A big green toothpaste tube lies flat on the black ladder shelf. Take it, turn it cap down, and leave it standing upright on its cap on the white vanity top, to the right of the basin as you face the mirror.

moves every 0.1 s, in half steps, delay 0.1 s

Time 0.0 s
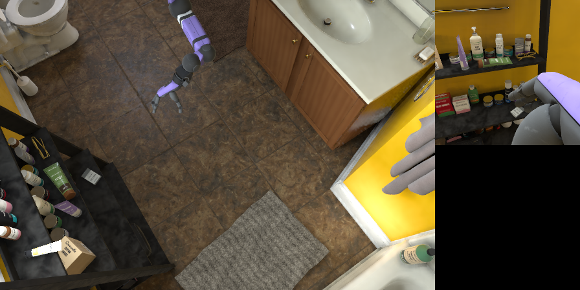C567 R437841434500578438400500500093t515490622i521603619m504605623r487605619l472601598e453798536

hold
B500503500
B500511500
B500523500
B500535500
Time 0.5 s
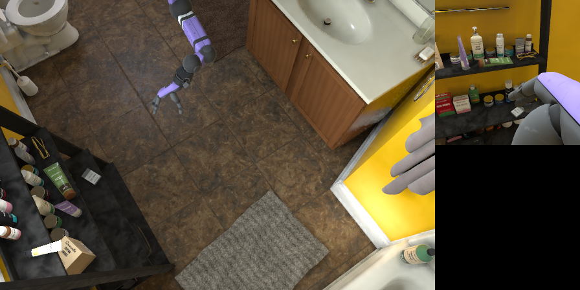C567 R439841432500578438400500500093t515490622i521603619m504605623r487605619l472601598e454798535

B500546500
B501554500
B501561500
B500566499
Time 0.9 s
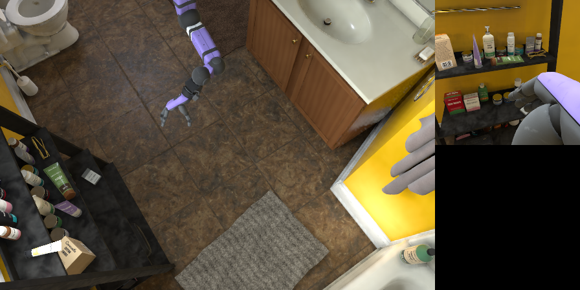C567 R449841415500578438400500500093t515490622i521603619m504605623r487605619l472601598e463798520

B500570499
B501571500
B501569500
B500565500
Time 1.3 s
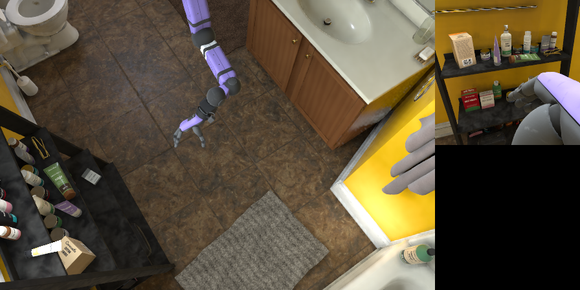C567 R465841391500578438400500500093t515490622i521603619m504605623r487605619l472601598e479798496

B500560500
B500553500
B500544500
B500533500
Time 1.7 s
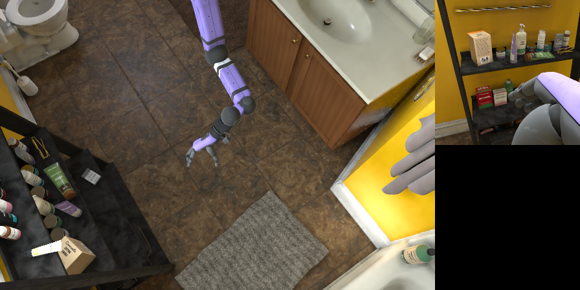C567 R478841371500578438400500500093t515490622i521603619m504605623r487605619l472601598e492798475

B501522500
B500511500
hold
hold
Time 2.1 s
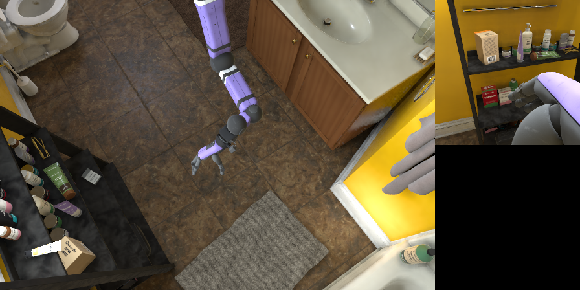C567 R482841364500578438400500500093t515490622i521603619m504605623r487605619l472601598e498798466

hold
hold
hold
R477502496497496505500t500502500i500498501m500498500r500498500l500498501
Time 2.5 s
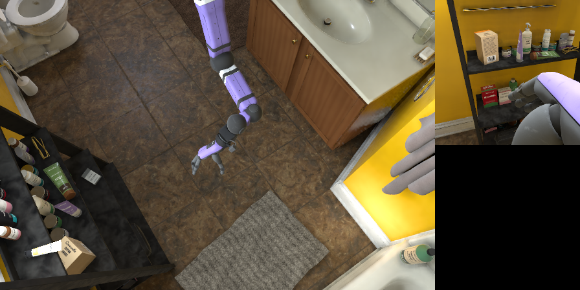C567 R482841364500578438400500500093t515490622i521603619m504605623r487605619l472601598e498798467

R447504492496492511500t500511500i500490503m500489500r500489500l500492504
R415506492493490518500t500512500i500489503m500488500r500488500
R402504490490490520500t500511500i500489503m500488500r500489500
R389504497488490521500t500504500i500498500m500499500l501496502
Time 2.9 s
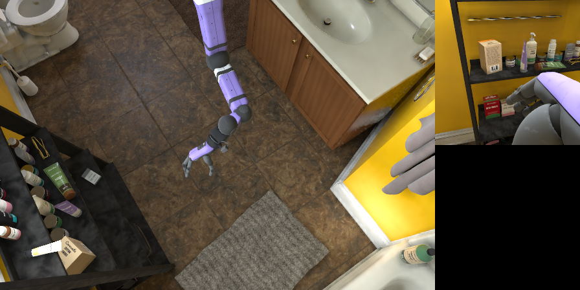C567 R470841362496576435401491495079t515500622i521594622m504595623r488594620l472594602e494799470

R388500501490490520500t501516500i500492501m500496500r500496500l501496502
R385500506490492522500t500502500i500499500m500499500l500499501
R387498508490492522500t501514499i500491501m500493500l500498501
R386498510492492520500t500495500i500501500m500498500
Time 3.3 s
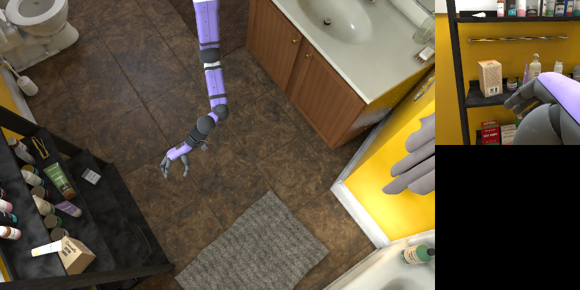C567 R447841363490570430404475490064t515510622i521588623m504591623r488590620l472591603e486802478

R387496514494492520500
R387496514496494521500
R387498518498494521500
R387498518500494520500
